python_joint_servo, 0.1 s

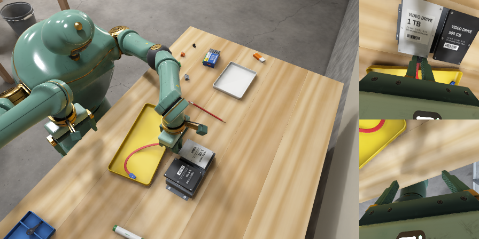R joints 152 48 -85 120 -103 130 -150, 471 -188 80, 0 0 -100, 0 -100 0, 110. L joints 139 -5 -90 39 143 -125 99, 719 9 51, 10 2 -99, 17 -99 -1, 13. Torso joints 27. Camera 950 -289 754, -35 45 -82, 76 64 3
right.servo_j([2.646, 0.829, -1.477, 2.091, -1.789, 2.268, -2.610])
right.gripper.move(0.110)
left.servo_j([2.423, -0.092, -1.575, 0.680, 2.497, -2.189, 1.724])
left.gripper.move(0.013)
torso.move(0.027)

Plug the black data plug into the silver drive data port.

right.servo_j([2.645, 0.830, -1.478, 2.091, -1.790, 2.268, -2.611])
left.servo_j([2.417, -0.113, -1.572, 0.626, 2.497, -2.201, 1.698])
left.gripper.move(0.000)
